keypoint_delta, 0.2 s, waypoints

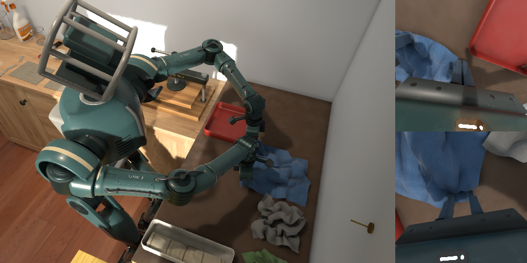R 190 1003 638, 7 100 0, -5 0 -100, 32. L 235 953 792, 11 99 -1, 23 -1 97, 2. Base. Camera 1017, 0 75 66, 100 -1 0

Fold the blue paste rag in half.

R492503502487500500487500500 L490502504500500504497500496 B500500500
